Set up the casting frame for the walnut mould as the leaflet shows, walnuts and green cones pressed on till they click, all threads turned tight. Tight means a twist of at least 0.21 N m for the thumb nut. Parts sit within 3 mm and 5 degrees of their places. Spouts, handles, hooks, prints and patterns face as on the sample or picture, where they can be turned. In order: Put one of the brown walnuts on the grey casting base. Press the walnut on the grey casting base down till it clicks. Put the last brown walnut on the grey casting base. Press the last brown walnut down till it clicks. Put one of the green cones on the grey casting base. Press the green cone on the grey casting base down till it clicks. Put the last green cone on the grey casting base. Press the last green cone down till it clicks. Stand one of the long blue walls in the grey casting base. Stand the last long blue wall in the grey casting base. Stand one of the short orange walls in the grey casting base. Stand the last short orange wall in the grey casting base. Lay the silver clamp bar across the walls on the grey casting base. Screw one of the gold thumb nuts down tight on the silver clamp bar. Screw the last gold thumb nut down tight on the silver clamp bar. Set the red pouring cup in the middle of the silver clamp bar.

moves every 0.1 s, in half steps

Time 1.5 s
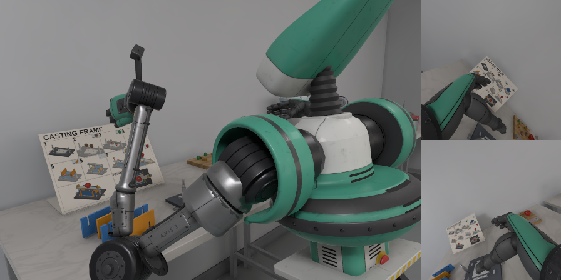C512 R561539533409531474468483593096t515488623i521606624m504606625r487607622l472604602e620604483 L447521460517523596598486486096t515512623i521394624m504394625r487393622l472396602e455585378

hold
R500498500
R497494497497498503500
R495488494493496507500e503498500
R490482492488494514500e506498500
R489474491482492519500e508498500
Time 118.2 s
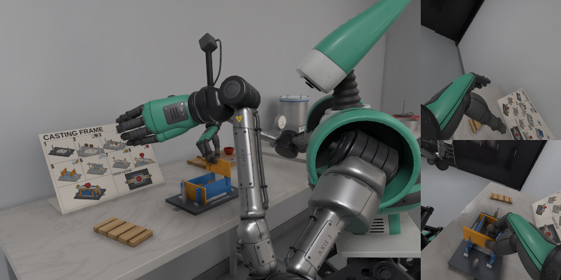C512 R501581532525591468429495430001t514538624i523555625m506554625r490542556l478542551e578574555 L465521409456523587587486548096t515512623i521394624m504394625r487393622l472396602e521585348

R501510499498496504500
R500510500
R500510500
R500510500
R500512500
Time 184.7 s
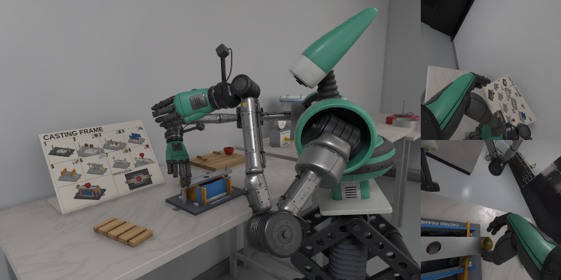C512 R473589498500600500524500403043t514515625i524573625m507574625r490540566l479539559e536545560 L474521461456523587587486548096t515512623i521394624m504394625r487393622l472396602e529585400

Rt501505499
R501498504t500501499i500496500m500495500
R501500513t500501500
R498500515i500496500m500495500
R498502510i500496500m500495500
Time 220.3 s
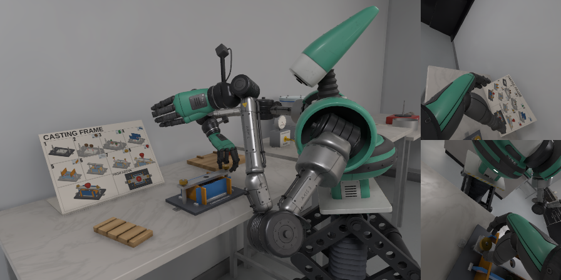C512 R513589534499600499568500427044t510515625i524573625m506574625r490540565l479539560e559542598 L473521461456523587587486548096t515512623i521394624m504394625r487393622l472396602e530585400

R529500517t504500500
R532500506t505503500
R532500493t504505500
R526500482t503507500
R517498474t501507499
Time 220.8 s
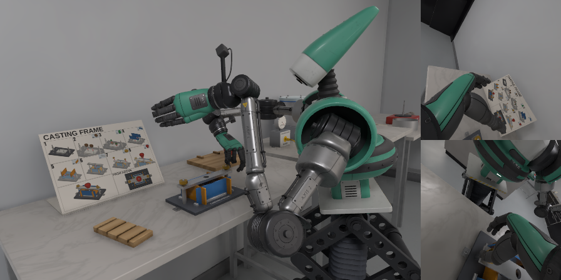C512 R520589534499600499568500427043t518515625i524573625m506574625r490540565l479539560e564542602 L474521461456523587587486548096t515512623i521394624m504394625r487393622l472396602e530585400

R504498469t499508499
R492498467t498505499
R479500471t495504500
R469500477t493500500e474494477
R464502490t491496501
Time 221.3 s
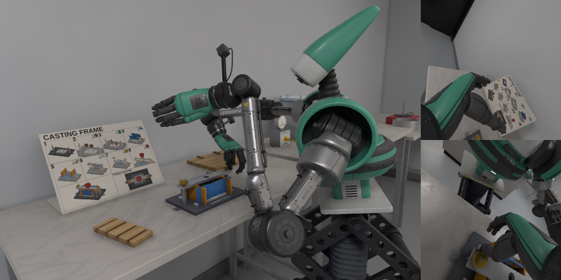C512 R517589527499600499568500427031t518527623i524573625m506574625r490540565l479539560e560542598 L474521460456523587586486548096t515512623i521394624m504394625r487393622l472396602e530585400

R463502504t492492501
R471502518t494491501
R480500529t497490501
R493500534t500492501
R505500533t502495500
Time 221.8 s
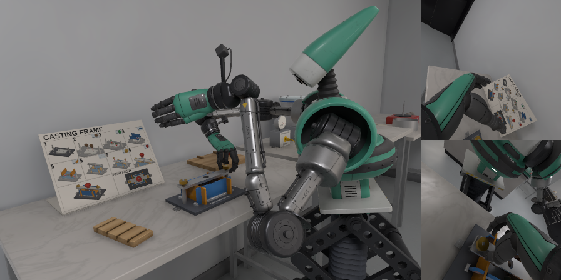C512 R512589532499600499568500427042t510516624i524573625m506574625r490540565l479539560e558542597 L473521461456523587586486548096t515512623i521394624m504394625r487393622l472396602e530585400

R510500523t504497500
R508500512t504500500
Rt504502500
Rt503503500
Rt503504500
R503498500t502505500
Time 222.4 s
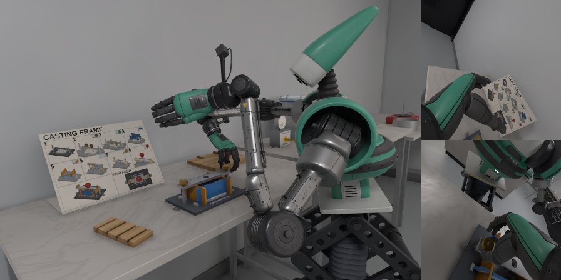C512 R513589535499600499568500427043t515515624i524573625m506574625r490540565l479539560e560543599 L473521461456523587587486548096t515512623i521394624m504394625r487393622l472396602e530585400

R515498505t502505500
R531498507t501505500
R538500498t501506500e520494517
R533500483t501508499
R520498471t500508499
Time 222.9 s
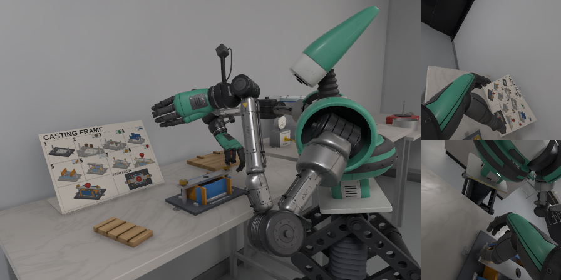C512 R519589534499600499568500427041t518517625i524573625m506574625r490540565l479539560e564542602 L474521461456523587587486548096t515512623i521394624m504394625r487393622l472396602e530585400

R506498465t499508499
R489500464t497506499
R475500469
R464500481t494500500
R460500498t493495501
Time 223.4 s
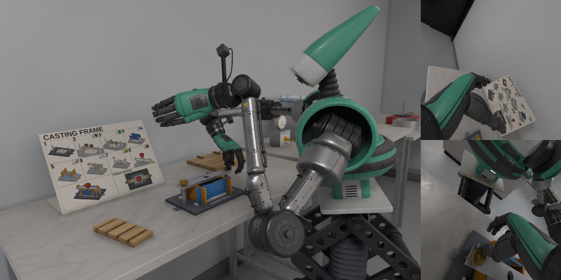C512 R516589527499600499568500427030t517529623i524573625m506574625r490540565l479539560e559542598 L474521460456523587586486548096t515512623i521394624m504394625r487393622l472396602e530585400

R467502517t494492501
R476502530t496490501
R492502539t499489501
R508502539t502489502e520494519
R525502531t505492501
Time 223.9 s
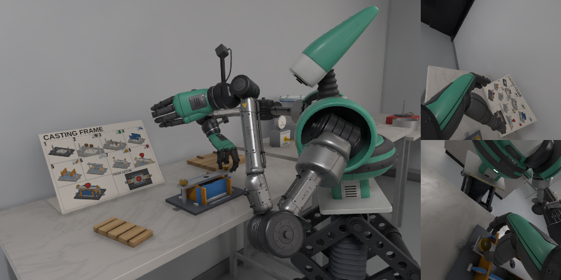C512 R513589534499600499568500427043t508515624i524573625m506574625r490540565l479539560e559542598 L473521460456523587586486548096t515512623i521394624m504394625r487393622l472396602e530585400

R536500519t507497501
R537498502t508501501
R533498486t507505500
R520500471t504507500
R506500465t501508500
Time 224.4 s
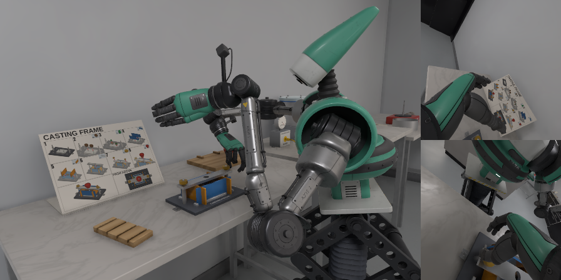C512 R520589532499600499568500427044t520515625i524573625m506574625r490540565l479539560e564542602 L474521461456523587587486548096t515512623i521394624m504394625r487393622l472396602e530585400

R488500465t499507500
R475500472t495506499
R463500483t492502499
R459500499t490497500e480494481
R464502517t490492501
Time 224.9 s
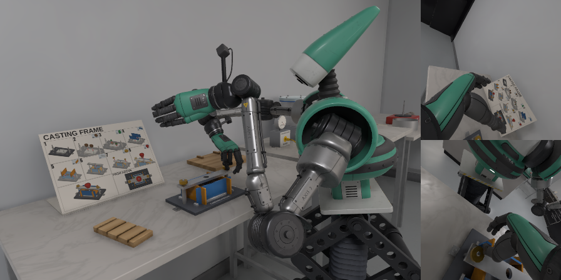C512 R514588527499600499568500427030t516528623i524573625m506574625r490540565l479539560e558542597 L474521460456523587586486548096t515512623i521394624m504394625r487393622l472396602e530585400

R474502531t493489501
R492504539t497488501
R509502540t501489501
R525500531t504492501
R534500520t507497501
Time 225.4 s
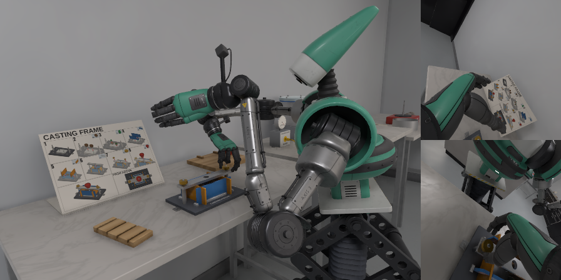C512 R514589535499600499568500427047t508511624i524573625m506574625r490540565l479539560e561542600 L473521461456523587587486548096t515512623i521394624m504394625r487393622l472396602e530585400

R537500502t508502501
R533500486t508506500
R521498473t504508500e496494498
R505498466t502509500
R488498465t499507500
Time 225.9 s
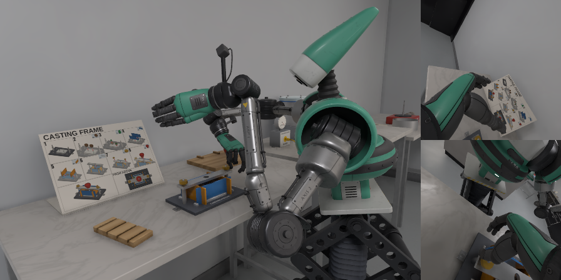C512 R520589531499600499568500427041t522517625i524573625m506574625r490540565l479539560e563542601 L474521461456523587587486548096t515512623i521394624m504394625r487393622l472396602e529585400

R473498470t496506499
R465498483t491503499
R460500498t490498500
R465502518t491493501
R474504531t494491501
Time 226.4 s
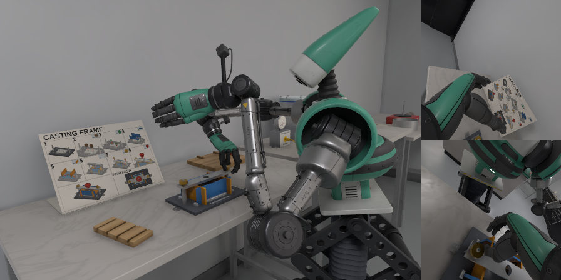C512 R513589528499600499568500427032t512527623i524573625m506574625r490540565l479539560e557542597 L474521460456523587586486548096t515512623i521394624m504394625r487393622l472396602e529585400

R491502541t497489501
R509502540t501490501e523496520
R524500532t504492501e526494523
R534500520t507496501
R538502503t509501501
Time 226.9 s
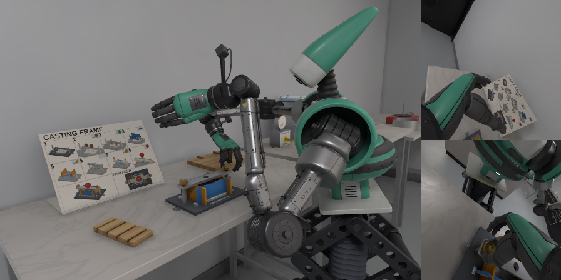C512 R516589536499600499568500427049t510510624i524573625m506574625r490540565l479539560e562542601 L473521461456523587587486548096t515512623i521394624m504394625r487393622l472396602e530585400

R533500486t509505501
R521500473t506509500
R506498465t502510500
R488498465t499508499
R475498472t495508499
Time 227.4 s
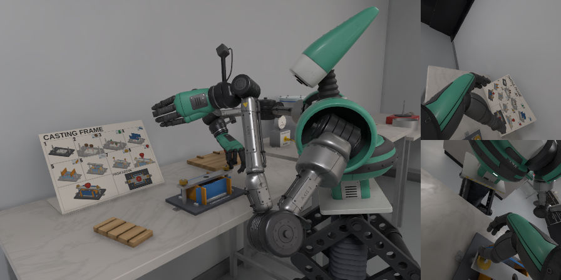C512 R519589529500600499568500427037t524521624i524573625m506574625r490540565l479539560e562542600 L474521461456523587587486548096t515512623i521394624m504394625r487393622l472396602e529585400

R464500484t492504499
R460502498t490498500e478494479
R464502517t490494501
R473502530t490488502
R492504539t495487502
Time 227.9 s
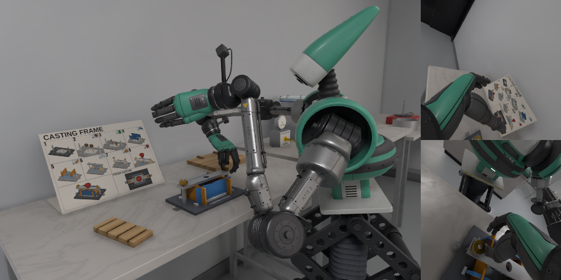C512 R512589530499600499568500427034t510525623i524573625m506574625r490540565l479539560e557542597 L473521460456523587586486548096t515512623i521394624m504394625r487393622l472396602e530585400

R506502540t499488501
R509500527t504491501
Rt507496501
Rt506500501
Rt504505500
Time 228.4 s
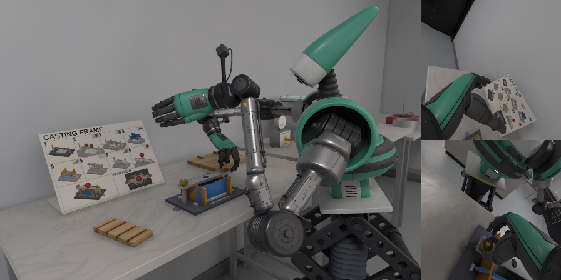C512 R513589535499600499568500427045t514514625i524573625m506574625r490540565l479539560e560542599 L474521461456523587587486548096t515512623i521394624m504394625r487393622l472396602e530585400

R500500500t502503500m500499500
R497500506i500496501m500495500
R491500514
R491502514i500496500m500495500
R494502508i500493500m500495500
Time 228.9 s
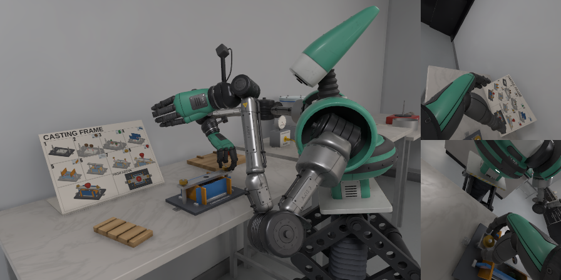C512 R511589537499600499568500427037t515516625i524569626m506568625r490540565l479539560e560542599 L474521461456523587587486548096t515512623i521394624m504394625r487393622l472396602e530585400

Ri500493500m500495500
Rm500495500
Ri500493500m500500499
Rt500507499i499497499m500497499
Rt501517497i499493497m500493497r500500498l500501498
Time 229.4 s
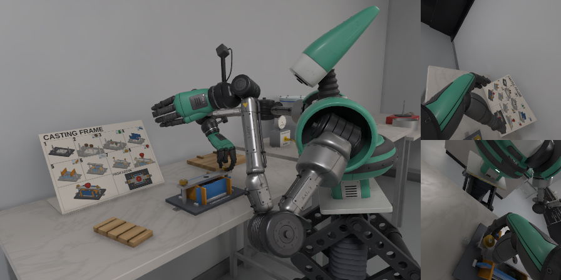C512 R511589537499600499568500427029t515520624i524562626m506565625r490540565l479539560e560542599 L474521460456523587587486548096t515512623i521394624m504394625r487393622l472396602e530585400

Rt502527493i498489495m500488495r500500497l500500497
Rt503528491i498486494m499486494l501500497
R499500501m499486494r500500497l501500497
Rt503526491i497484494m499483493r500500497
R500500500500504500500i497484495l500500498
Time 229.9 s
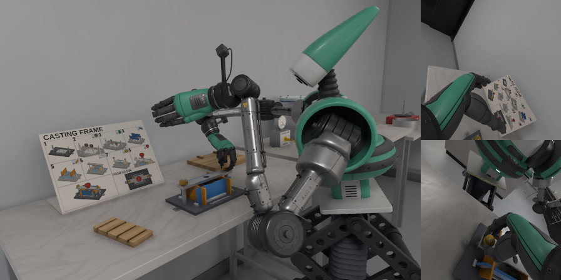C512 R511590537499600499568500427020t515527623i524560625m505563625r491540561l479539555e560543599 L474521461456523587587486548096t515512623i521394624m504394625r487393622l472396602e530585400

R500500500500514500500r499500497l500500498
R500500500500526500500l500500498
R500500500500546500500e531496526
R500500500500562500500r500501498l500501498
R500500500500570500500
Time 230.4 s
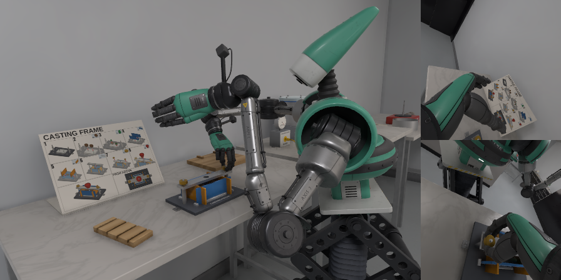C512 R511589537499600499539500408020t512526623i525559625m505563625r490541558l479540553e566542604 L474521461456523587587486548096t515512623i521394624m504394625r487393622l472396602e530585400

R497500500500566500500
R497502500500552500500t508527491r500501499l500501499e540492523
R497502500499536501500
R497500500499526501500t511527491r500501499l500501499
R497500500500500500500
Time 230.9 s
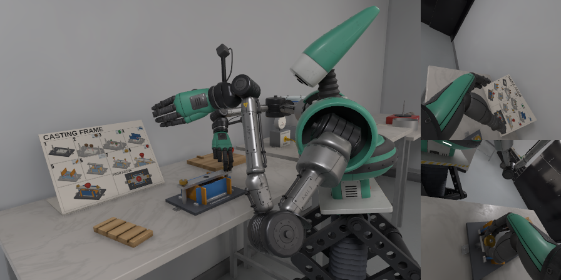C512 R512589537499600499505499400019t509527623i525558625m506563625r490542556l478541551e575541609 L474521461456523587587486548096t515512623i521394624m504394625r487393622l472396602e530585400

hold
Rt513527490r499501500
R500500500
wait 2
R500500500500508500500
R500500500500520500500t513528490i496486494
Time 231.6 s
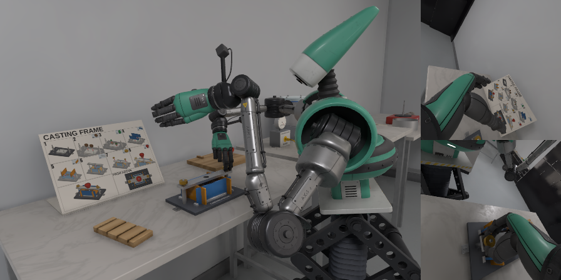C512 R511589537500600499509499400020t511526623i525558625m506563625r489543556l478541551e574542609 L474521461456523587587486548096t515512623i521394624m504394625r487393622l472396602e530585400

R500500500500534500500
R497500500500544500500
R496500501500550500500t503527490i497484494m500479492
R493500504501552501500t494520492i497487495m500481493e535484515
R491500508501552501500t492513495
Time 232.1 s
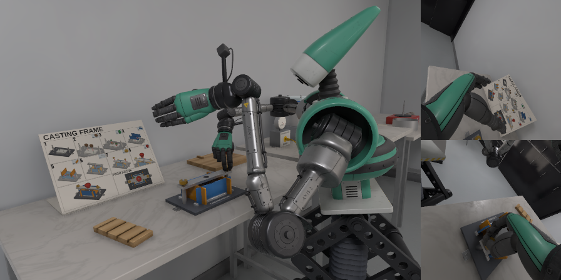C512 R512589535500600499474499403000t527545618i523553624m508559625r489543556l478541551e581540612 L474521460455523587586486548096t515512623i521394624m504394625r487393622l472396602e530585400

R494502511501552501500t492512496i497487496m497483493
R494502514501554501500i498487495m498482492
R492502515500554500500t494511495i498487495m498481492
R492504515501552499500t494513494i497486494m498479491
R493504517503552500500m495480491
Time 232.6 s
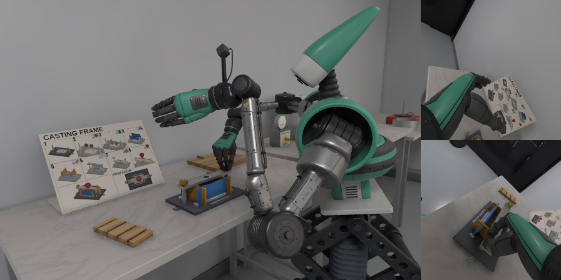C512 R512589534500600498436498423000t523547619i520550624m505560627r489543556l478541551e587538614 L474521460456523587586486548096t515512623i521394624m504394625r487393622l472396602e530585400

R492504521503554500500i500486494m500479490
R492504526503556500500e511486503
R501502507500482500500e497502500
Rt496513494
hold
